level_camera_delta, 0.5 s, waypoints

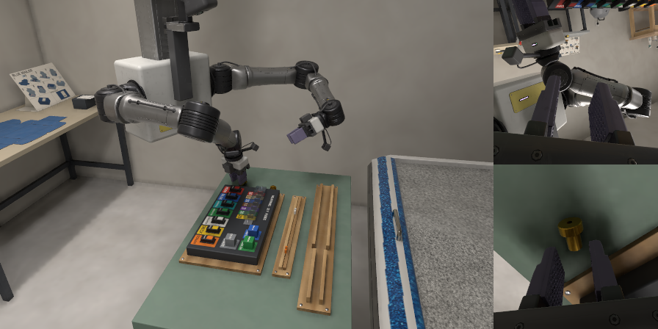R -47 676 1260, 14 98 16, 75 0 -66, 29. L 156 502 1236, -85 43 -29, 14 -34 -93, 33. Base. Camera 705, -1 44 90, 100 2 0

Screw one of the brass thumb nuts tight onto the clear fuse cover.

R502522501 L500500500
